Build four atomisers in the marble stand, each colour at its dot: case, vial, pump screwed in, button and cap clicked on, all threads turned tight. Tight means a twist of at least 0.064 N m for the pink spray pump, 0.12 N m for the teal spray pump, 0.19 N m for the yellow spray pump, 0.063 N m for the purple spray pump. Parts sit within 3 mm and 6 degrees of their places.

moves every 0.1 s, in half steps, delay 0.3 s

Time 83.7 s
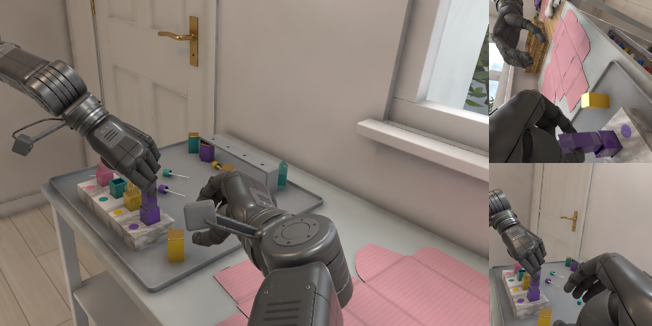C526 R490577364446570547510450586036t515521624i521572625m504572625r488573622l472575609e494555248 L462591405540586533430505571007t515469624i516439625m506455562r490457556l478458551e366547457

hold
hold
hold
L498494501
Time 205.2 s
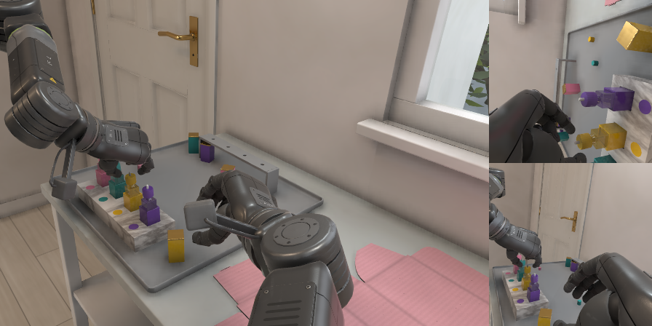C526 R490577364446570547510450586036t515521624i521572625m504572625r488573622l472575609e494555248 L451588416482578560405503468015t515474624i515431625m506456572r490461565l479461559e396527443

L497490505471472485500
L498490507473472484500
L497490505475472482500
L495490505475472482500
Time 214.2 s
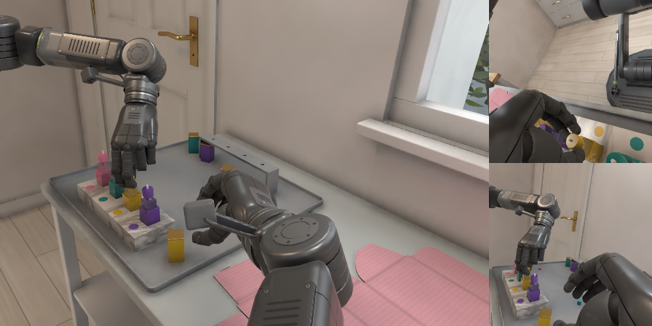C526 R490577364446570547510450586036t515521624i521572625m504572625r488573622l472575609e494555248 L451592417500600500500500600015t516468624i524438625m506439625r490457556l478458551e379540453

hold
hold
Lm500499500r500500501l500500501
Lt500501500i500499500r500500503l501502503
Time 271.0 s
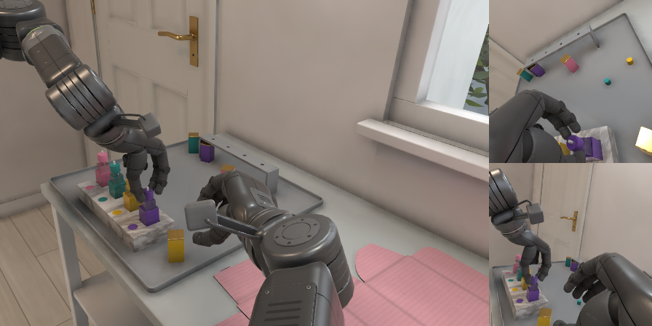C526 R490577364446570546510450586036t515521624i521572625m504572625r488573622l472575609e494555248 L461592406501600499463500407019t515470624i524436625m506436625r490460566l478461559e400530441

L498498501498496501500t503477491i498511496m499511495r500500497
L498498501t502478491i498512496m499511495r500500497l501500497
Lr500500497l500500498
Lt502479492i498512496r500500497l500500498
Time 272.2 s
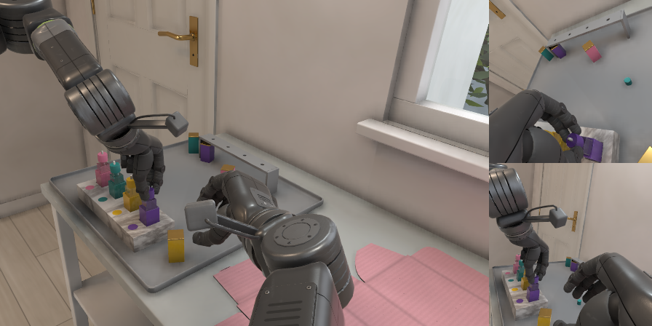C526 R490577364446570547510450586036t515521624i521572625m504572625r488573622l472575609e494555248 L462592406500600500477500403011t515465623i523439625m506440625r490460558l478459553e404526437

L498498501499616498500i499507498r499499499
L498498501499610498500t501485495r499499499e418506534
L496500501498600501500t501483494i499508497m499508497r500499499e437492521
L498498501498590501500i498509497
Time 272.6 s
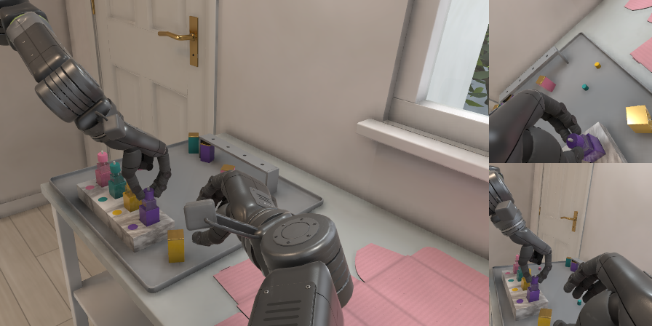C526 R490577364446570547510450586036t515521624i521572625m504572625r488573622l472575609e494555248 L461592406499600500418499443011t515466624i524439625m506440624r490458557l478458551e388525448

L500496500498580499500t501482494
L500496500498576499500t502482494
L498498501499576498500i499509497
L498498501499578498500t502483494e505574511
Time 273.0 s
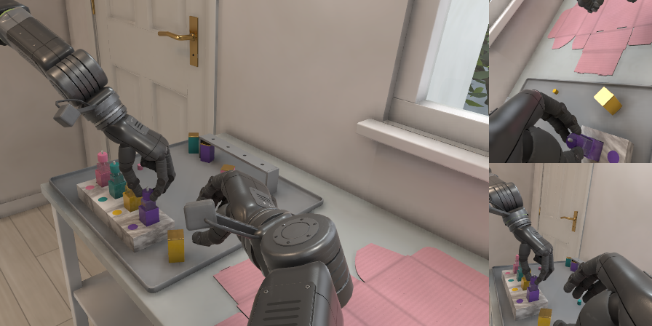C526 R490577364446570547510450586036t515521624i521572625m504572625r488573622l472575609e494555248 L461592406499600500400499507011t514466624i524439625m506440624r490457556l478458551e375524452

L498498501499578498500t501485495i499509497e517602508
L498498501500590500500i499508497m500507497e536614497
L498498501500604500500t501486495
L498498499500610500500
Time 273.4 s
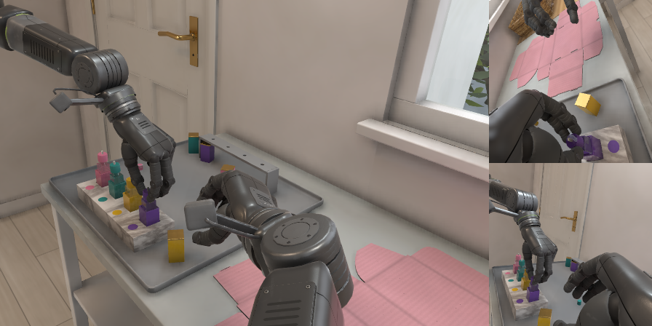C526 R490577364446570547510450586036t515521624i521572625m504572625r488573622l472575609e494555248 L461592406500600500413500549011t515465624i524439625m506440625r490457556l478458551e373531454

L498498499500604500500t501488496i498506498m500506497
L498498499500574500500t500495498i499502499m500502499
L498498501500542500500t500501500i500499500m500499500
L496498501
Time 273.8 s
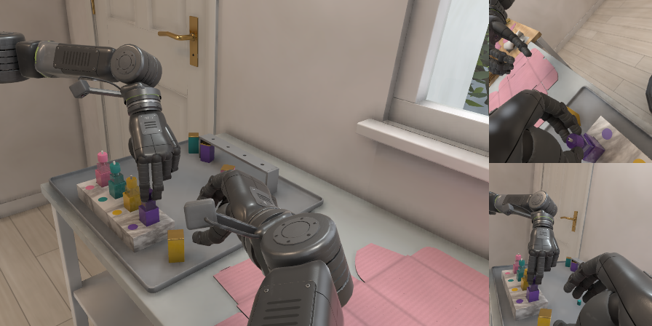C526 R490577364446570546510450586036t515521624i521572625m504572625r488573622l472575609e494555248 L461592406500600500465500594011t514466624i524439625m506440625r490457556l478458551e383547452

L496498501502496499500t500501500i500499500m500498500
L496498501502464499500t500502500i500498500m500497500e471492516
L496500501502432499500t500503500i500497500m500496500
L496498501500406500500
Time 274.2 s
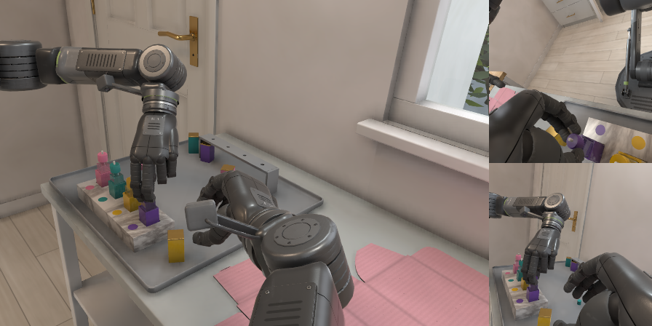C526 R490577364446570546510450586036t515521624i521572625m504572625r488573622l472575609e494555248 L462592406499600499499500600015t515468624i524438625m506439625r490457556l478458551e391549448

L498496501499394498500i500499500r500500501l500500501e425472528
L498496501499396498500t500502500m500499500r500500503l501502503e435450521
L498496499499404498500i500499500r500501504l501503504
L497498497499412498500r500502506l500501504
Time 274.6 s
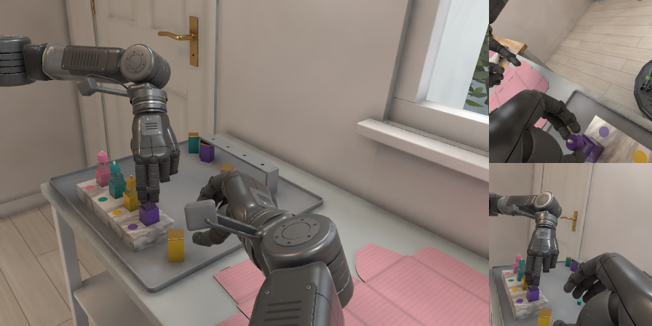C526 R490577364446570546510450586036t515521624i521572625m504572625r488573622l472575609e494555248 L461592406499600501463499593021t514471624i524435625m506435625r490457556l478458551e382548452

L498498499499414498500r500501504l500500503e486452502
L498498499500416500500m500499500r499500503l500500503e505450495
L498498501498416501500r500500502
L500496500500410500500r500500502l500500502
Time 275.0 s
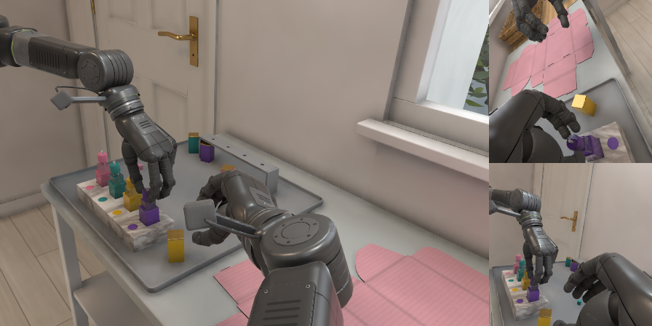C526 R490577364446570547510450586036t515521624i521572625m504572625r488573622l472575609e494555248 L461592406500600501414499552023t514472624i524434625m506434625r490459561l478460555e373539455

L498498501499400498500r500500502
L500498500501392498500l501500501e575492472
L500498500500386500500r500501501
L500498500500380500500l501501501e604490448
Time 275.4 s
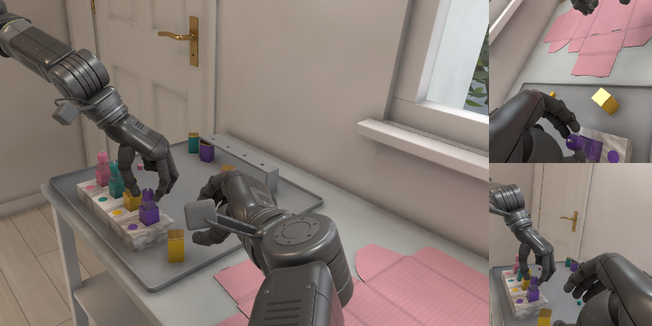C526 R490577364446570547510450586036t515521624i521572625m504572625r488573622l472575609e494555248 L461592406499600500400499498024t514472624i524434625m506433625r490459564l478460558e375532454

L498498501500380500500
L496498499502384501500t501496500i500503500m500504500e595482436
L496498499501396502500e580464433
L496496499501422502500i500503500m500504500e554456446
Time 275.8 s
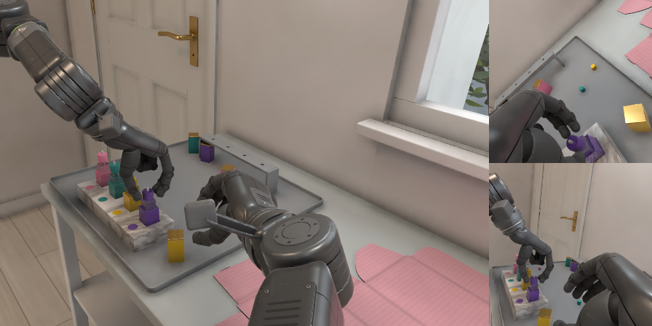C526 R490577364446570547510450586036t515521624i521572625m504572625r488573622l472575609e494555248 L462592406500600499427500432024t514472624i524434625m506433625r490460566l479461559e390531447

L496496501501454502500t500497500i500504500m500504500
L496498501501484502500t500501500i500499500m500499500
L498498501500504500500t501492498i499503499m500503499r500500499l500500499
L498498501500532500500t502483495i498507498m500507497r500500497l500500497
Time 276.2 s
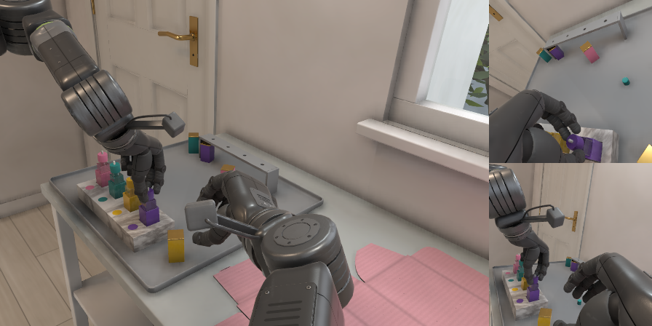C526 R490577364446570546510450586036t515521624i521572625m504572625r488573622l472575609e494555248 L462592406501600500486500401017t515469624i524437625m506437625r490460566l479461560e405526436

L498498501500564500500t503476491i498512496m500511495
L496498501500592500500t502479492r500500497l501500497
L496498501498610501500i498513496m500510496r500500497l501499497
L496498499498618501500r500500497
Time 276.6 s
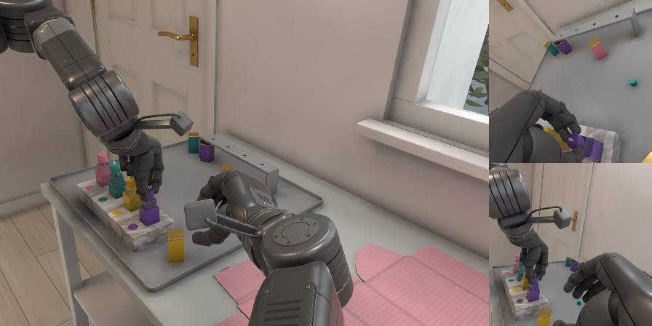C526 R490577364446570547510450586036t515521624i521572625m504572625r488573622l472575609e494555248 L462592406500600500486500401012t515466623i524438625m506440624r490460565l479461559e405525436

L498498499499620498500r500500497l500500498
L498500499499616498500t501481492i498512496r500499497l500500498e406514545
L498500499498610499500t501482493i498511496m499509496l500500498
L498498499498600501500t501483494i498510497m499508497r500499498l500499498
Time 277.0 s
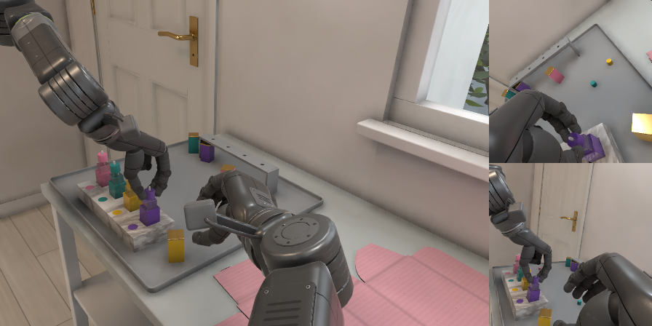C526 R490577364446570547510450586036t515521624i521572625m504572625r488573622l472575609e494555248 L461592406499600500428499431011t516465623i524438625m506440624r490460561l479460555e391525446

L498500501498590501500t500484494m500507497
L498498501498582499500i499509497r499499499l500499499
L499498502498578499500t500486495m500506497l500499499
L498498501499578498500r500499499e498550509
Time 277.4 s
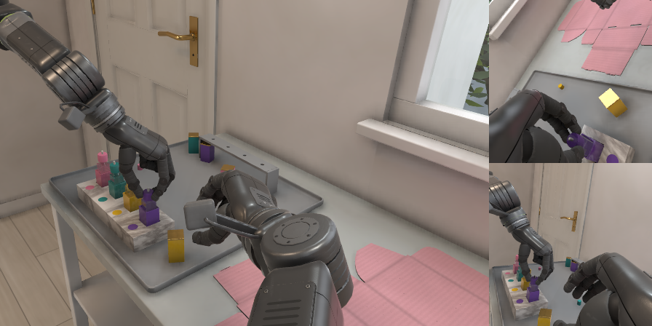C526 R490577364446570547510450586036t515521624i521572625m504572625r488573622l472575609e494555248 L461592406499600500400499497010t516465623i524439625m505441624r490459558l479460552e376527453

L498498501499580498500i498508497r500499499e514580505
L498498499500586500500r500498499e527604499
L498498501500600500500t501485495i498509497e550594487
L496500499500608500500t501483494i498510497m500507497
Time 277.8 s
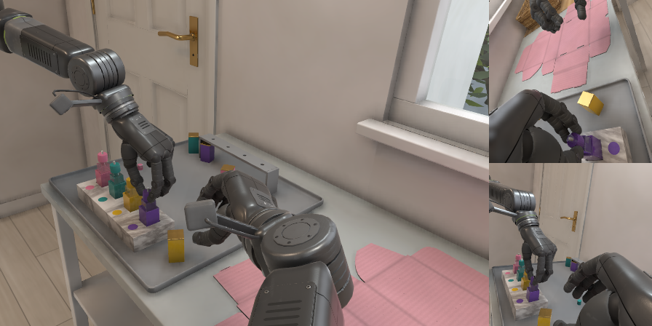C526 R490577364446570547510450586036t515521624i521572625m504572625r488573622l472575609e494555248 L462592406500600500412500548010t515465623i524439625m506441624r490458557l478459551e373531454

L498498499499608498500
L498498499499592498500t501489496i499506498m500504498
L498498499500558500500t500498500i500501500m500501500
L496498501500528500500t500501500i500499500m500499500
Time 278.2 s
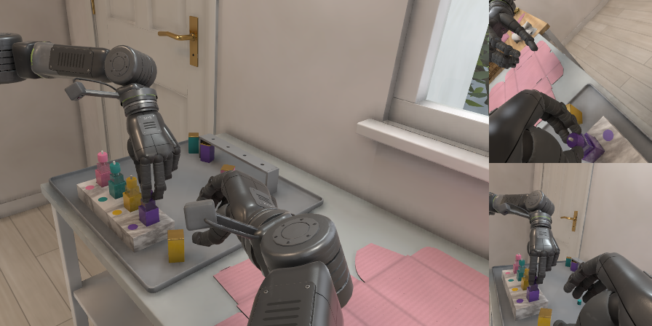C526 R490578364446570546510450586036t515521624i521572625m504572625r488573622l472575609e494555248 L461592406499600500456500590011t515465623i524439625m506441624r490457556l478459551e381548453

Lt500501500i500498500m500498500
Lt500501500i500498500m500498500
L498500501502500499500t500502500i500498500m500497500
Lt500503500i500498500m500497500
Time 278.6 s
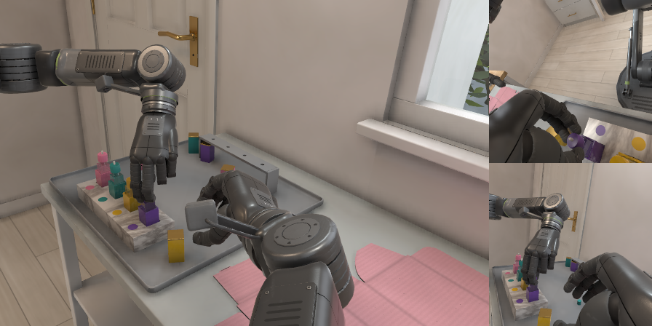C526 R490577364446570547510450586036t515521624i521572625m504572625r488573622l472575609e494555248 L462592406500600499498501600013t515467624i524438625m506440624r490457556l478459551e391550448

Li500499500m500498500
Lt500501500
hold
hold
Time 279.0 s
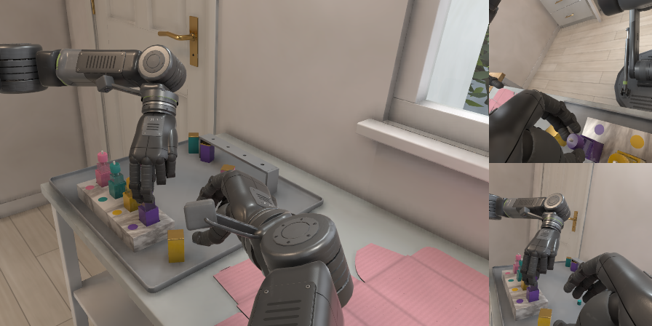C526 R490577364446570547510450586036t515521624i521572625m504572625r488573622l472575609e494555248 L461592406500600500500500600019t515469624i524435625m506436624r490457556l478459551e391550448

L498496501500496500500
L498496501500490500500
L498498501500464500500e471492514
L496500501500434500500
L496498501500406500500r500501501l500501501
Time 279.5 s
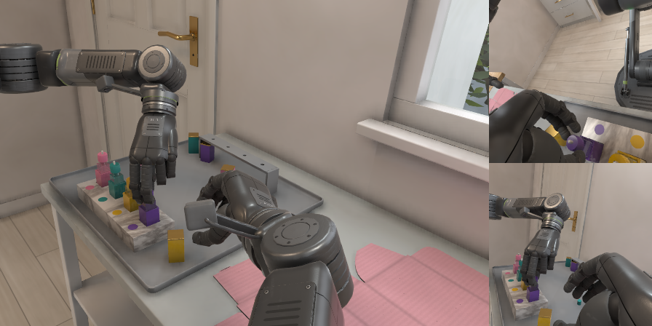C526 R490577364446570547510450586036t515521624i521572625m504572625r488573622l472575609e494555248 L461592406500600500499500600020t515470624i524435625m506436624r490457556l478459551e391550448

L496498499500394500500t500501500r500501502e425476530
L498496499499396498500m500499500r500500504l501502503
L498496499499402498500t500502500i500499500m501498500r500501504l501501505
L498498499499408498500
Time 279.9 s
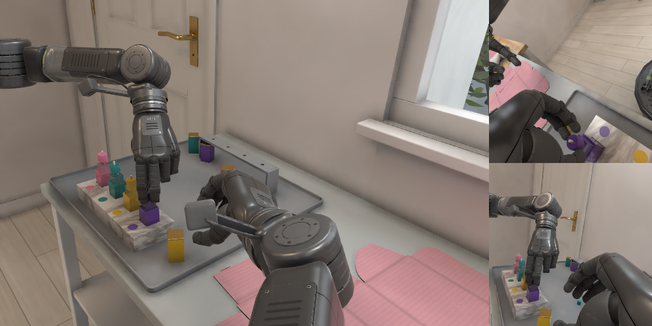C526 R490577364446570547510450586036t515521624i521572625m504572625r488573622l472575609e494555248 L461593406499600500462499593020t515470624i524435625m506436624r490457556l478459551e382549452

L498498499500410500500m500499501r500503504l500500502
L498498499499412498500r500501504l500500502e504490499
L498496501499408498500r500501504
L498498501500400500500l500500502
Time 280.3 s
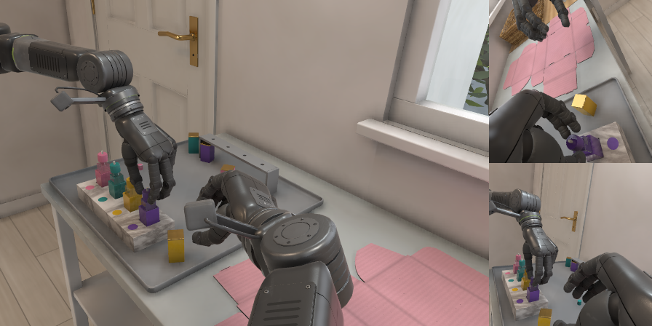C526 R490577364446570547510450586036t515521624i521572625m504572625r488573622l472575609e494555248 L461592406500600501414499550023t515472624i524434625m506434625r490458561l479461556e373542455

L500496500500394500500
L500496500500386500500l501500501e586494467
L500498500500382500500l501500501
L498498501502378499500e604496448
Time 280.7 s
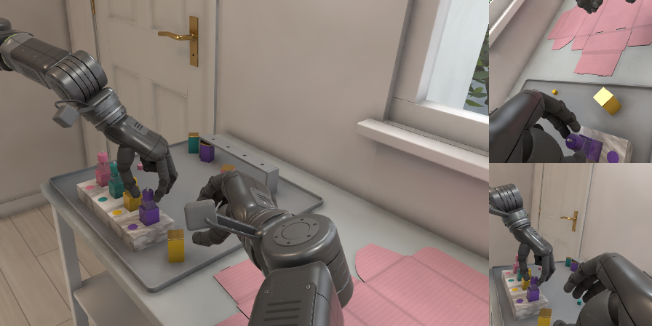C526 R490577364446570546510450586036t515521624i521572625m504572625r488573622l472575609e494555248 L461593406500600500400500493024t515472624i524434625m506434625r490460565l478461558e375541455

L498500501502382499500t500498501i500503500m500504500e602472438
L498498501502390501500t500497501i500505500m500505500e588438435
L498496501501404502500t500496500m500505500e572424436
L496496501501434502500i499501500m500501500e545442453
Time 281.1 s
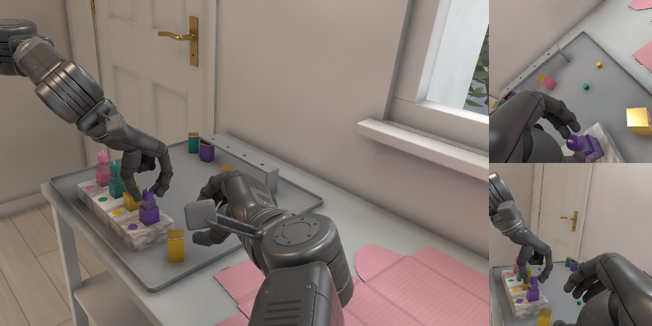C526 R490577364446570547510450586036t515521624i521572625m504572625r488573622l472575609e494555248 L461592406500600499426500433024t515472624i524434625m506434625r490460566l479461559e392541448

L496496501500466500500t501491497i499504499m500504498r500499499l500500499
L496498501500494500500t502482494i498508497m500509496r500500497l500500497e504484493
L496498501500514500500t502476491i498512496m500513495
L498498501500544500500i498512496m500512495r500500497l501500497
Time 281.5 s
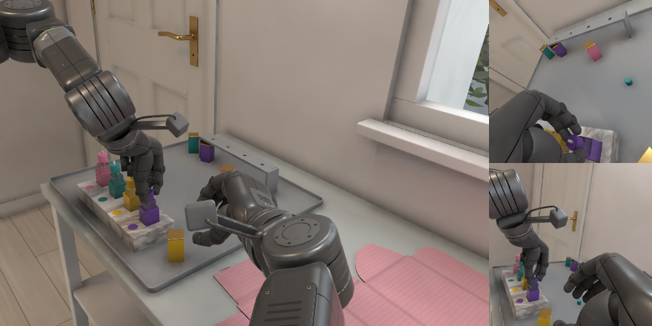C526 R490577364446570546510450586036t515521624i521572625m504572625r488573622l472575609e494555248 L462592406500600500485500401016t515469625i524438625m506439626r490460566l479461559e406529437

L498498501500576500500r500500497
L498498501500602500500t502479492i499510496m499510495r500500497l501499498
L496498501500614500500t501481493i499509497m499509496r500500497l500500498
L496498501500618500500t501484494i499507497m499507496l500500498
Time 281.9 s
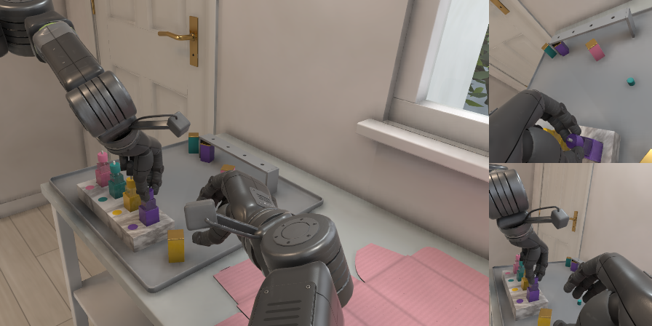C526 R490577364446570546510450586036t515521624i521572625m504572625r488573622l472575609e494555248 L461592406500600500483500402011t516466624i523440625m506440625r490460563l479461556e405527437

L496498499500618500500t500486495i498506498m500507497r500499497l500500498
L498498499498614499500t500487496m500506497l500499498e409512540
L498498499498608499500t500486495m500507497
L498498501498598499500r499499499l500499499
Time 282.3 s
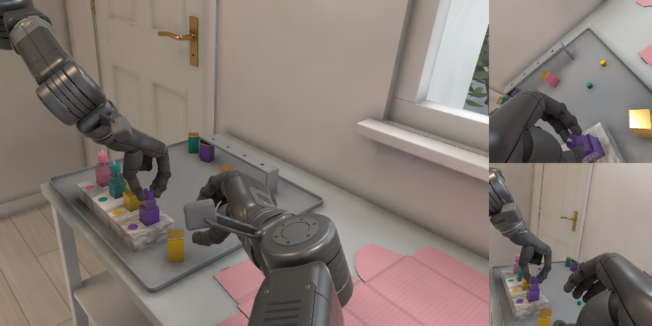C526 R490577364446570547510450586036t515521624i521572625m504572625r488573622l472575609e494555248 L461592406499600500423500437011t516466624i524440625m506440625r491460559l479460553e389527447

L498498501498590499500l500499499
L501496502498582499500t500484495i499508498r499498499
L501496502499580498500t500484494i499509497m500508496
L500498500499580498500e507554504
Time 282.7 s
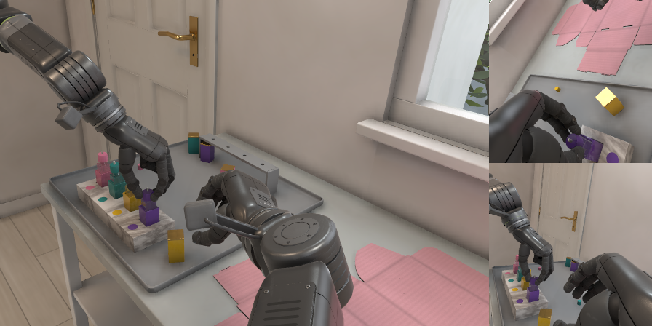C526 R490577364446570547510450586036t515521624i521572625m504572625r488573622l472575609e494555248 L461593406499600501400499503011t516466624i523439625m506440625r490459557l479459551e375529453

L498498499500582500500t500485495i499508497m500508497e519584501
L496498499500592500500e537592492
L496498501500604500500
L498498501499610498500
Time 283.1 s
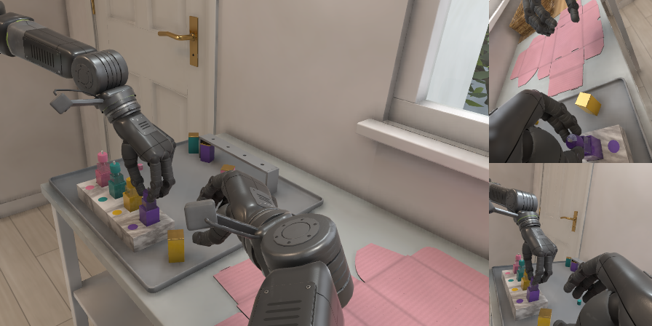C526 R490577364446570547510450586036t515521624i521572625m504572625r488573622l472575609e494555248 L462592406500600500416500554011t516466624i524440625m506440625r490458556l478458551e373534455

L499498498499604498500t500487496i499505498m500506497
L498498499500574500500t500495498i499502499m500502499
L498498499500542500500t500501500i500499500m500499500
L496498501500512500500t500501500m500499500
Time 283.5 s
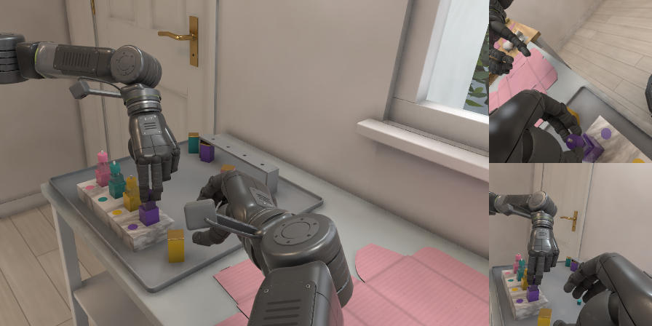C526 R490577365446570546510450586036t515521624i521572625m504572625r488573622l472575609e494555248 L461593406500600500465500594011t515466624i524440625m506440625r490458556l478458551e383548452

L496498501500494500500t500501500i500499500m500498500e497492503
L496498501502464499500t500502500i500498500m500498500
L498498501502434499500t500503500i500497500m500496500
L498498501502406499500m500497500
